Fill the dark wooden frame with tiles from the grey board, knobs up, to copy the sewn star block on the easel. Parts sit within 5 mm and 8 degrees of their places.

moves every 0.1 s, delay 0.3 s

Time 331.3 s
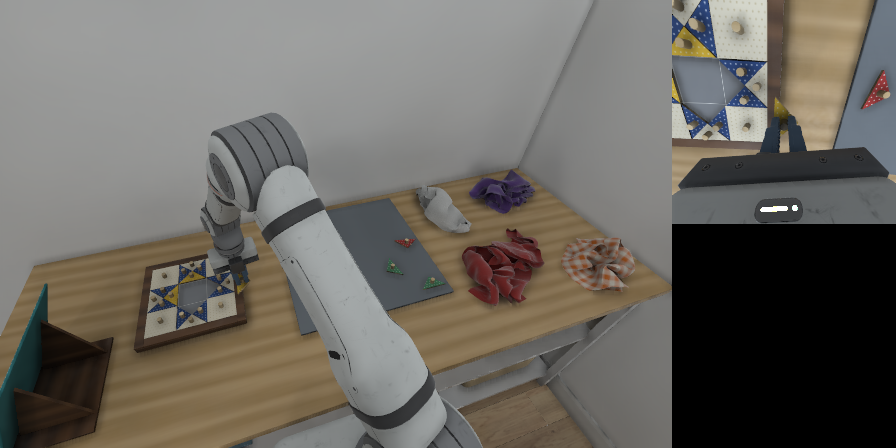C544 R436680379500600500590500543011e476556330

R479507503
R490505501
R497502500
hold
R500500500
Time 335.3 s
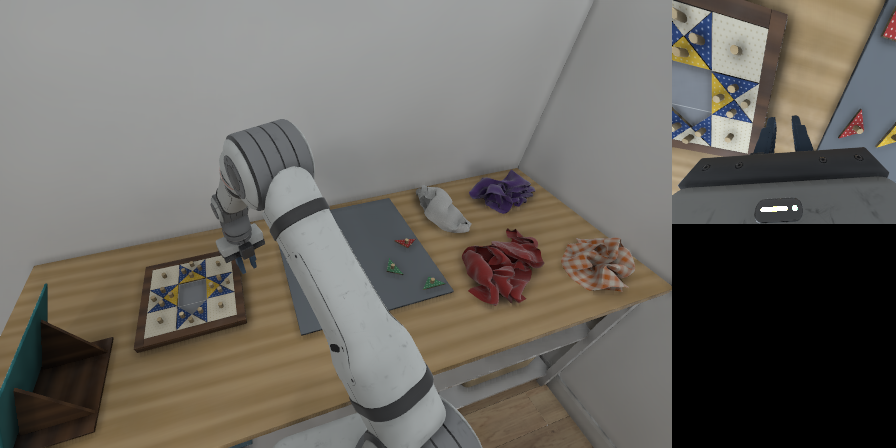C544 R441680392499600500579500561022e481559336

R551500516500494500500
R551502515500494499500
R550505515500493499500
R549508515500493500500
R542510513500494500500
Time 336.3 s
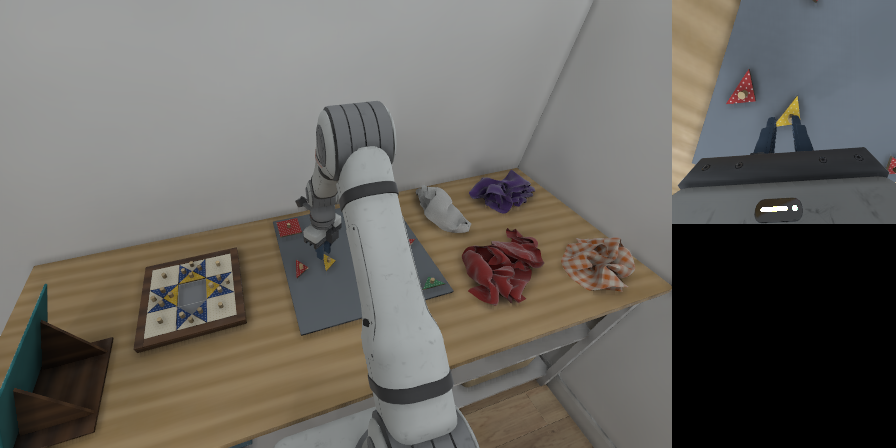C544 R492685408500600500562500578022e508558347

hold
hold
hold
R500503500
R500507500
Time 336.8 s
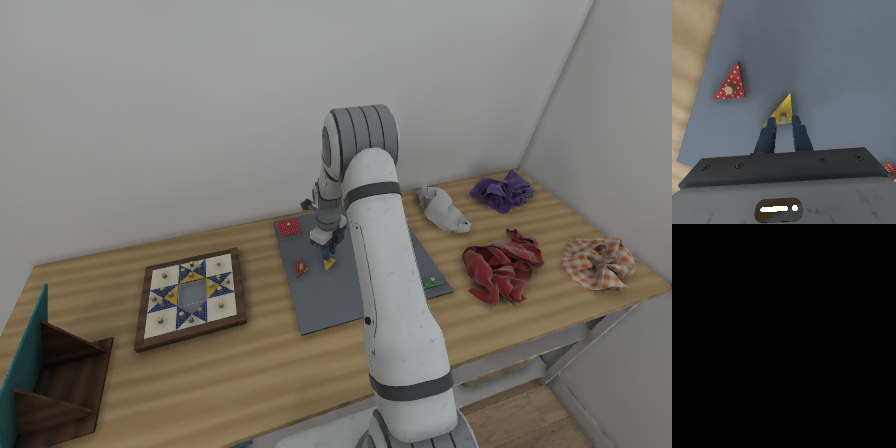C544 R494687409500600500560500580022e509559349

R500510500
R500510500
R500508500
R500506500
R500504499
R500501499
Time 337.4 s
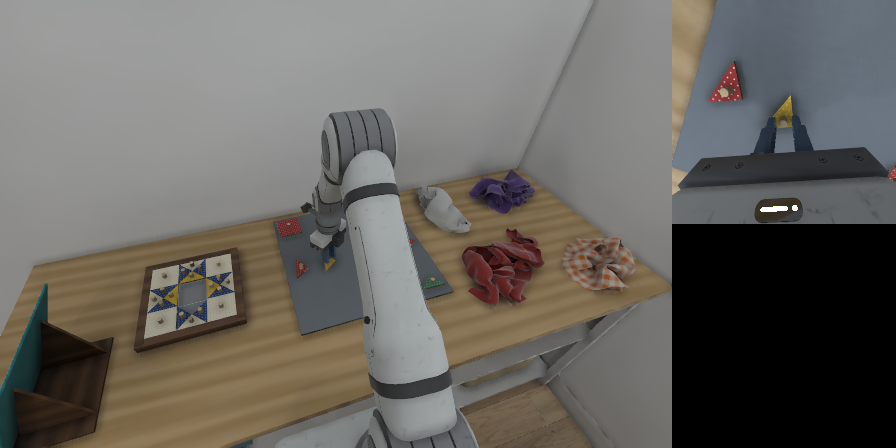C544 R494690409500600500560501580022e509561350

hold
hold
R500500500500500500478
hold
hold
hold
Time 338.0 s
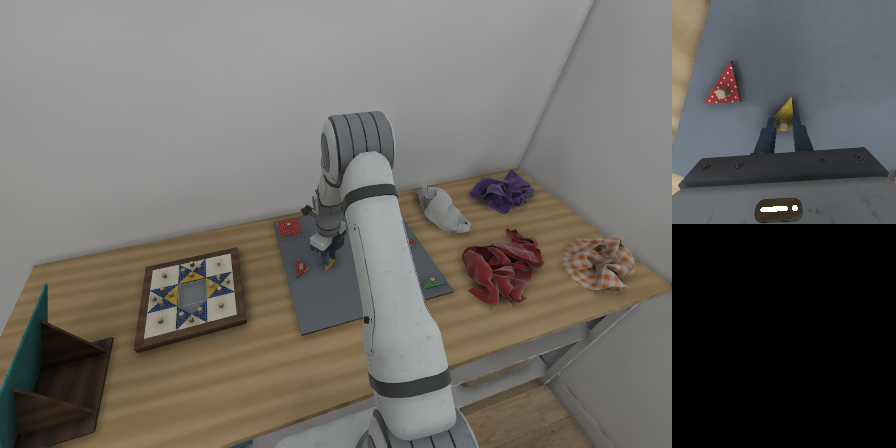C544 R494693409500600500560500580022e508562351

hold
hold
R500499500
R500495500
R500490500
R498485499500502500500
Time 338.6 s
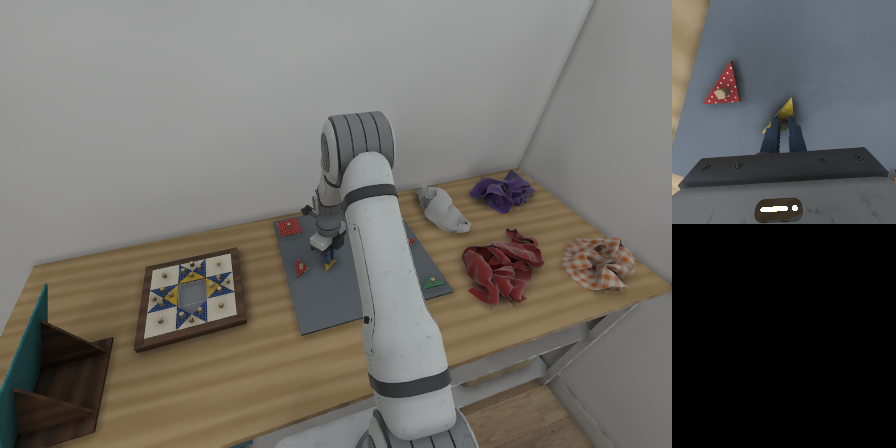C544 R494693409500600500560500580011e508563351

R494481497500505500500
R485479493500511500500
R475480488500515500500
R465485483500517500500
R458491480500518500500
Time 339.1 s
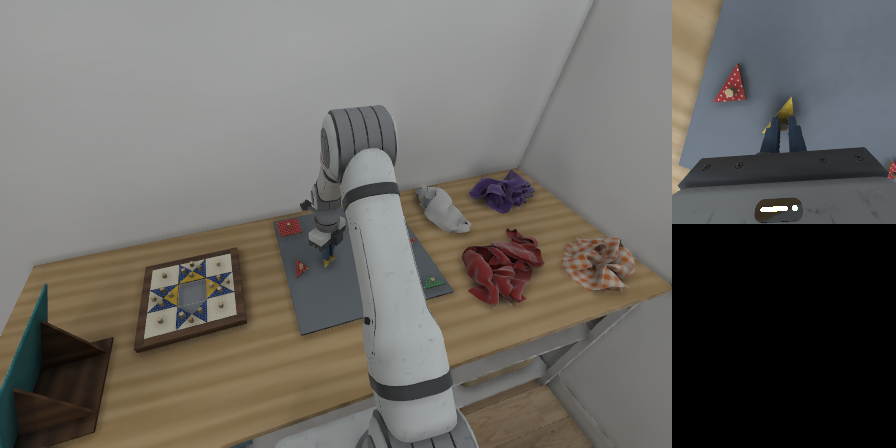C544 R493687408500600500563500578011e508559348

R454496479500519500500
R454499478500519500500
R454500479500519500500
R454499479500518501500
R453500478500518501500
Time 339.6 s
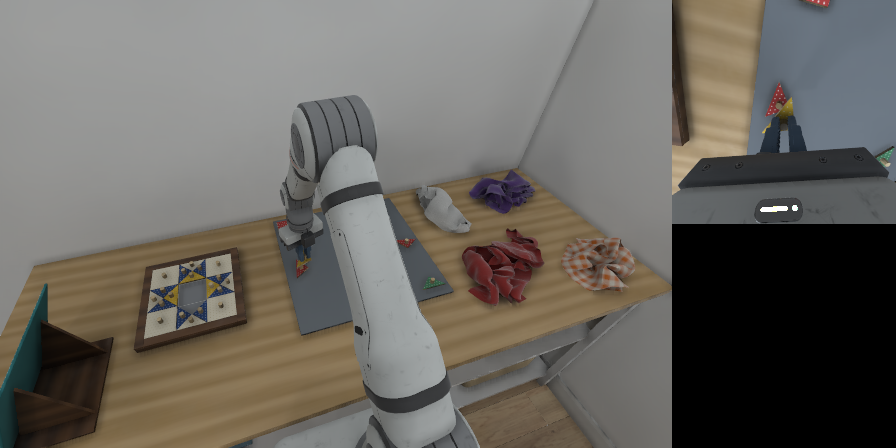C544 R477680400500600500582500557011e498553341

R454500478500519501500
R454500478500519500500
R454500479500519500500
R454500479500518501500
R454500479500518501500
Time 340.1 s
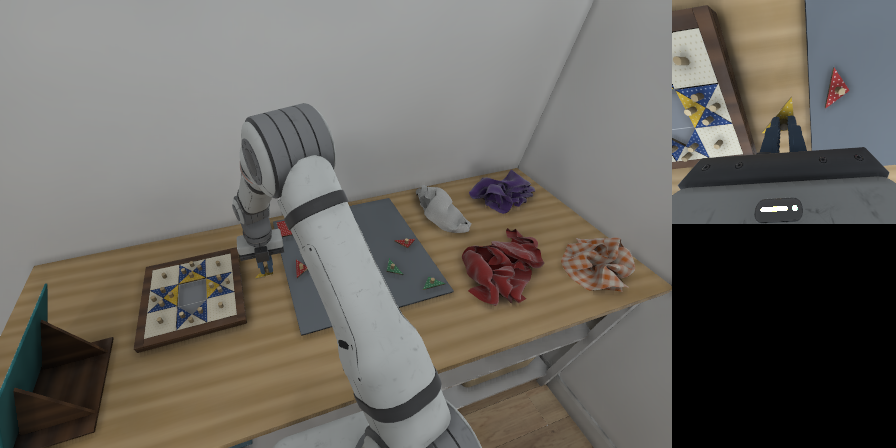C544 R449680387500600500598500522011e485554334

R454501478500519501500
R454503478500519501500
R455505479500519501500
R459507481499518500500
R467508485500517500500
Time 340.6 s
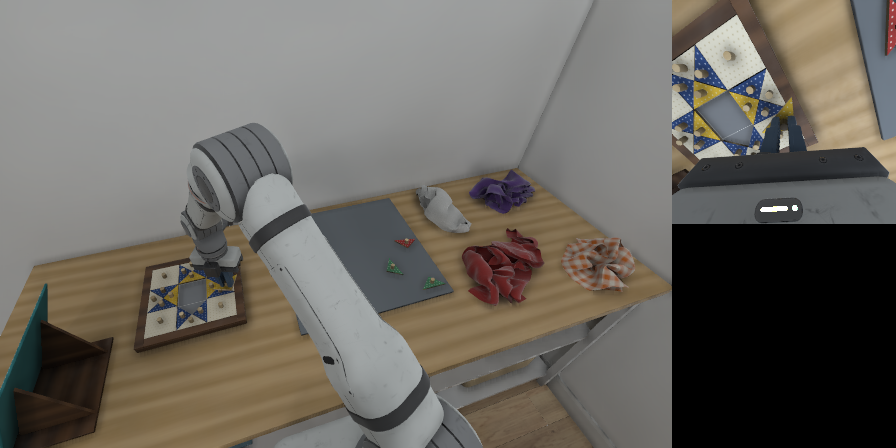C544 R424680376500600500599500487011e471558328

R476508489500516501500
R487505494500511501500
R495503498500506500500
R499501500
hold
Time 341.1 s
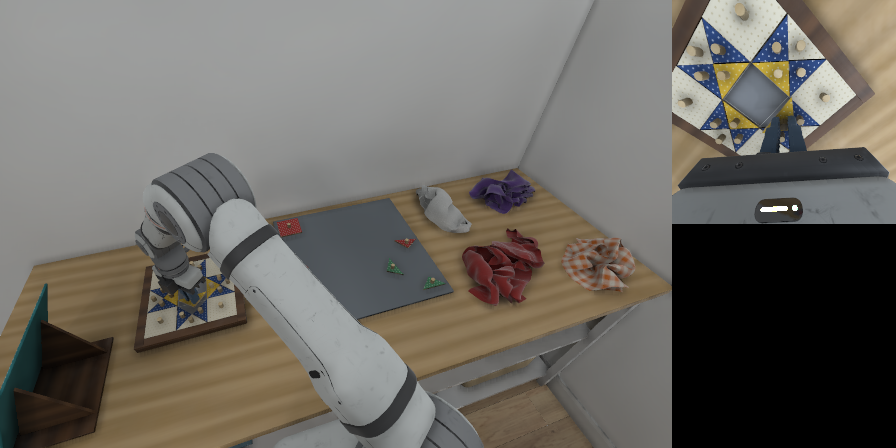C544 R404684367500600500589500455011e460565323

hold
R500500500
R500501500
R500504500
R501507500
R501508500
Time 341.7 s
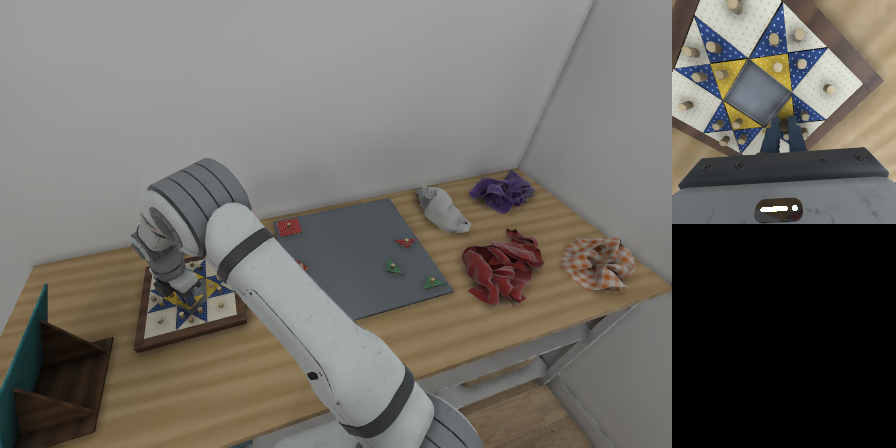C544 R403685366500600500587500451011e459566323

R501508500500501500500
R500506500
R500505500
R500503499
R500503499
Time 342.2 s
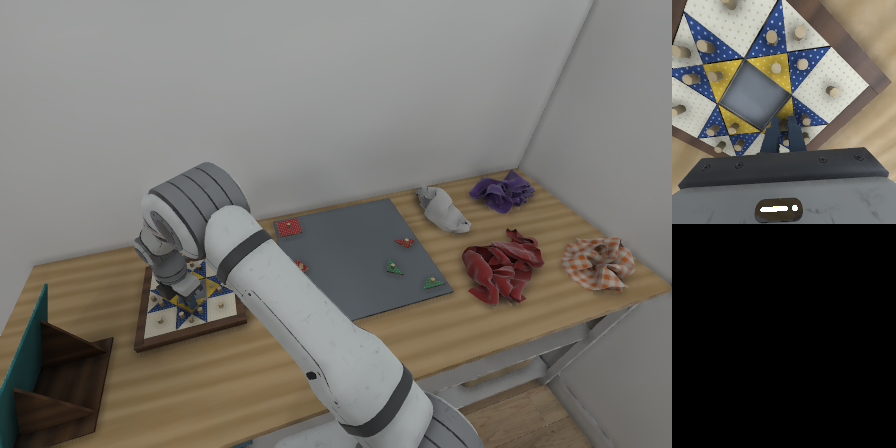C544 R403689366500600500587500450011e458568324

hold
hold
R500500500500500500511
hold
hold
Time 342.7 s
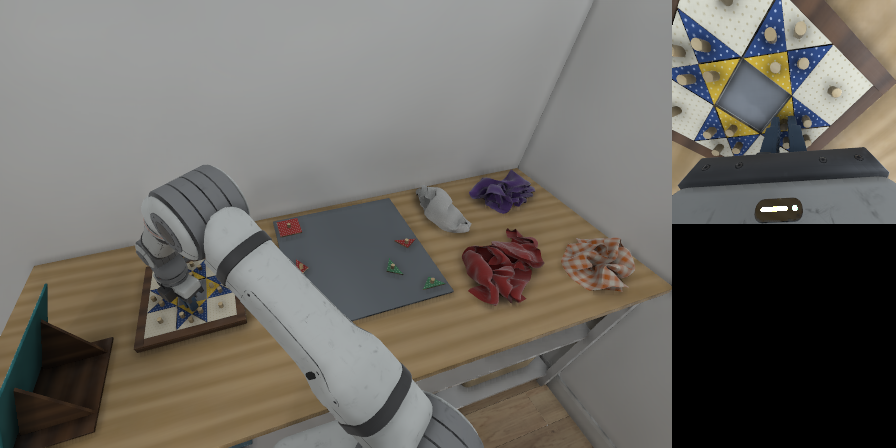C544 R403690366500600500587500450011e458569324

hold
hold
R500497500
R500493500
R500487500
R501484500500499500500
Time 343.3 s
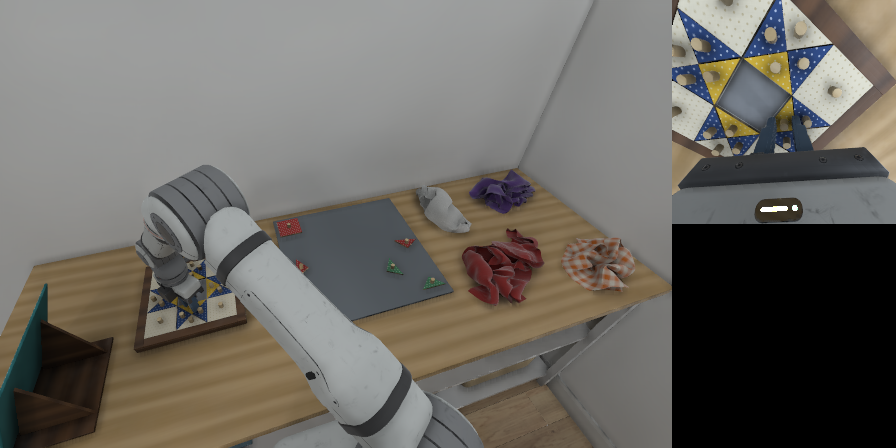C544 R403690366500600500587500450022e458569324

R504483505500495500500
R508485511500492500500
R515488522500489500500
R521492531500486500500
R526497539501485500500
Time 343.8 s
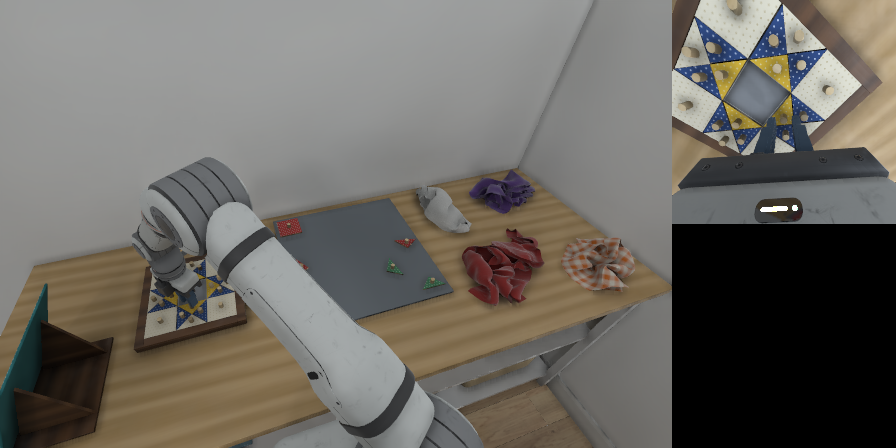C544 R403685366500600500587500451022e460565323

R529500543501486500500
R531500544501486499500
R531499544501486499500
R531499544500486500500
R531500544500486500500
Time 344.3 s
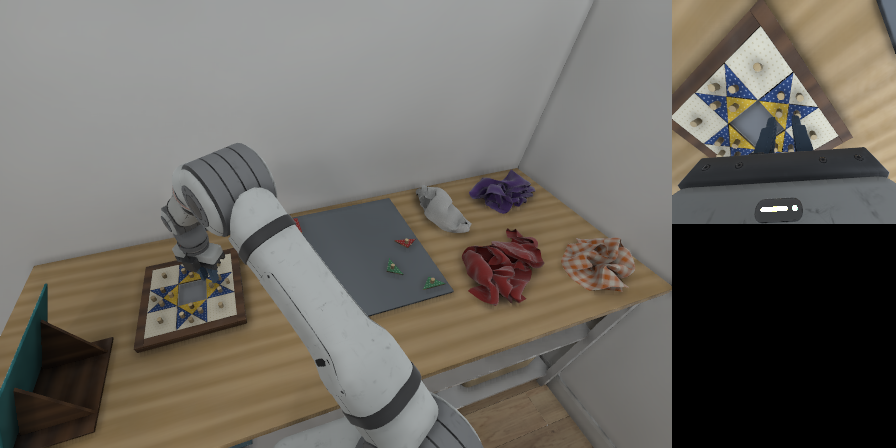C544 R415680384500600501597501475022e467565331

R531500545501485500500
R530500544501485500500
R530500544501486499500
R530501545501486499500
R530502545501486500500
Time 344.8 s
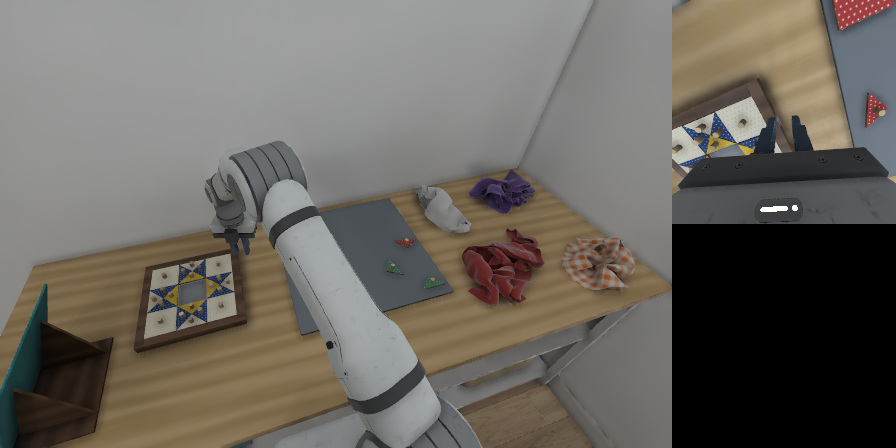C544 R432680408499600501600501502022e477571343

R531504544501486500500
R530507542501485500500
R527509539501485500500
R521510532501487500500
R515510523501488500500
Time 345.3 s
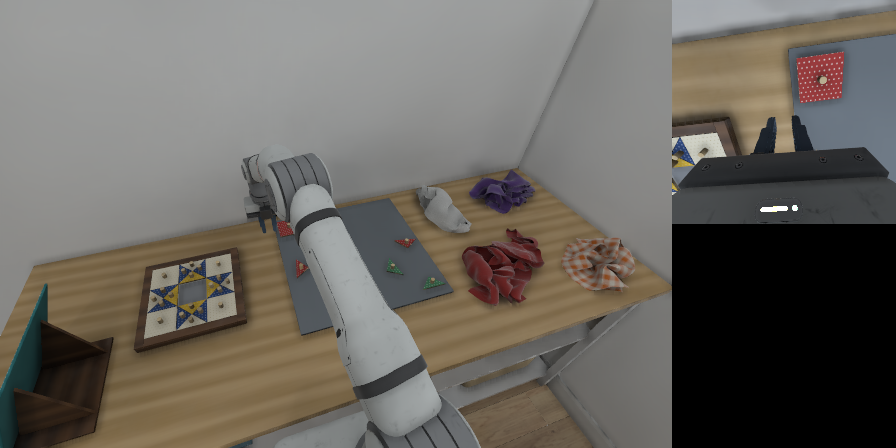C544 R448681432499600502596500529022e486584355

R508508512501492500500
R504505505500496500500
R501502501
hold
hold
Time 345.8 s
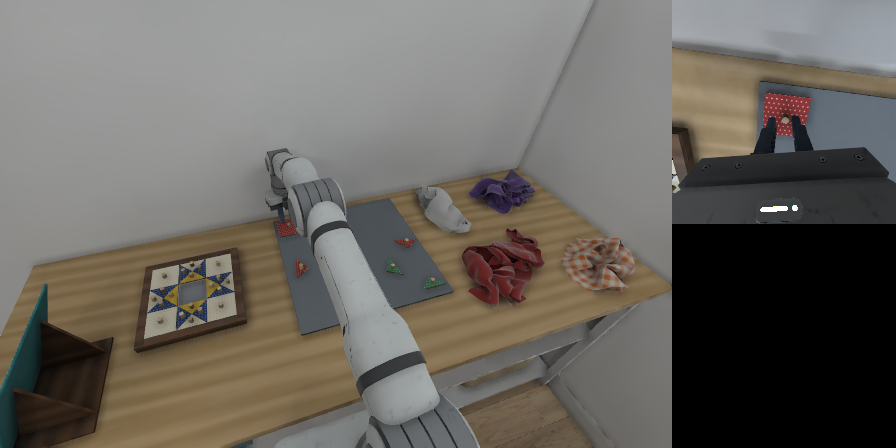C544 R459686447498600503587500550022e492600362

hold
hold
R500503499
R500507497
R501510497
R501510498
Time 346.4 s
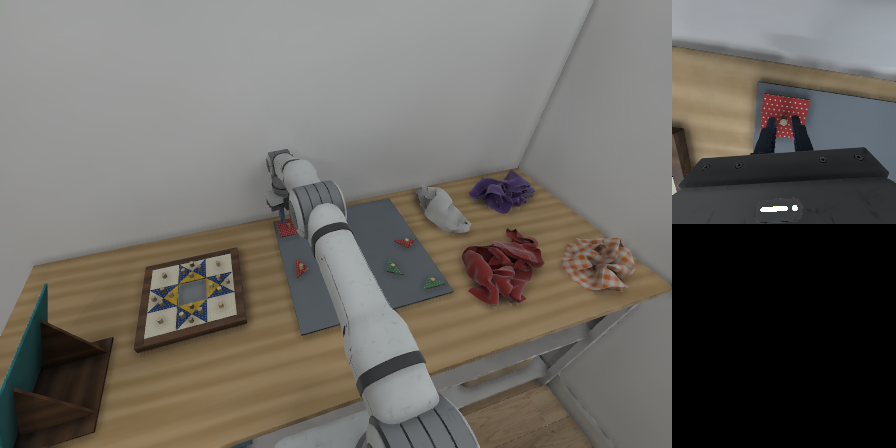C544 R459687448498600503586500551022e492602363

R501509499
R500507500
hold
hold
hold
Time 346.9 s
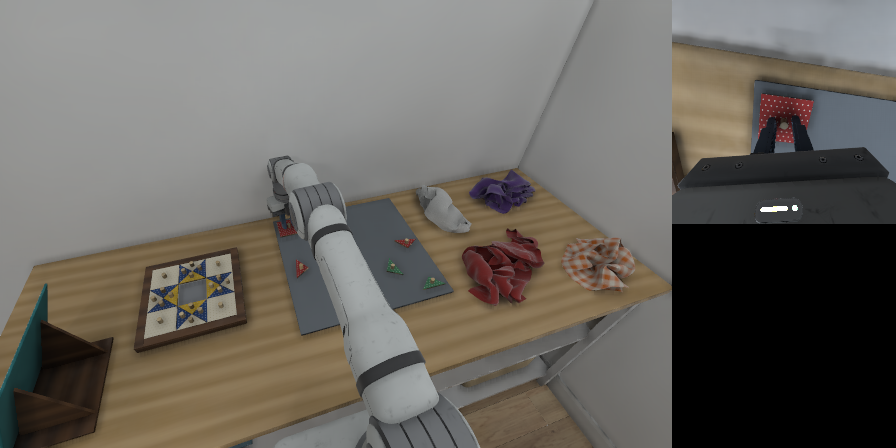C544 R459692447498600503586500551022e492603363

hold
R500500500500500500478
hold
hold
hold
hold
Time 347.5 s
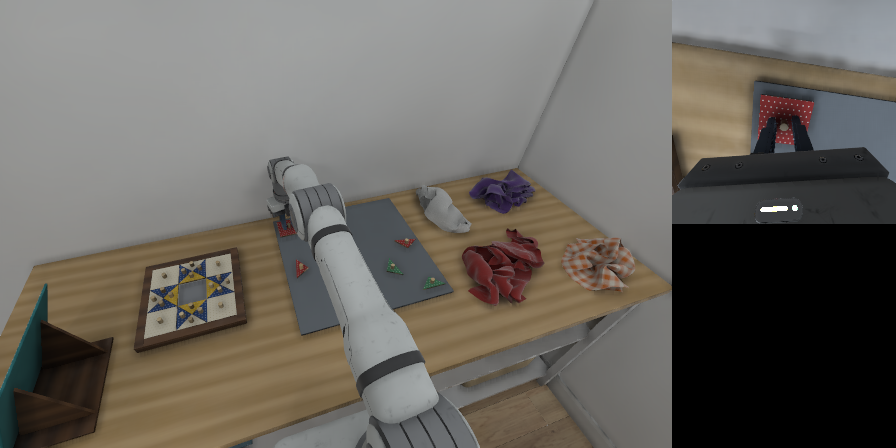C544 R459692447498600503586500551021e492604363

hold
R500499499
R500495499
R500490499
R498485498
R495481495
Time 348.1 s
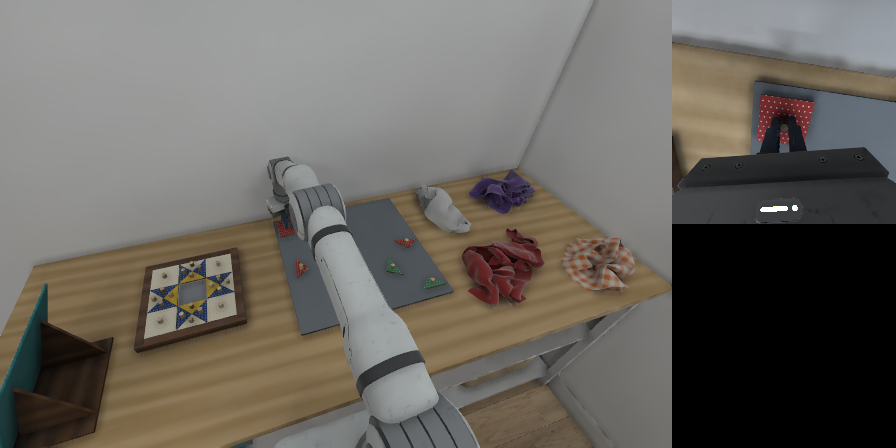C544 R459692447498600503586500551011e492603363

R489478488
R482479479
R474485470
R469491465
R467496462
